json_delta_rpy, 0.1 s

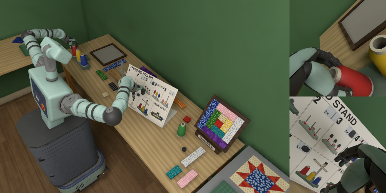R 488 -304 209, 0 0 -100, 100 0 0, 58, tips 12 4 105, 20 75 105, 5 74 106. L 465 617 108, -2 -1 -100, -98 -20 2, 41, tips 12 -11 104, 20 -64 105, 5 -65 106. Base. Camera -134 -1133 1287, 44 53 -72, 78 -63 1

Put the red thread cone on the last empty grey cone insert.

{"left": {"position": {"x": 0.2, "y": 0.0, "z": 5.8}, "grip": 0.54, "thumb": {"thumb_x": -0.5, "thumb_y": 2.3, "thumb_z": 0.2}, "index": {"index_x": 0.2, "index_y": -1.8, "index_z": 0.2}, "middle": {"middle_x": 0.0, "middle_y": -1.7, "middle_z": 0.3}}}
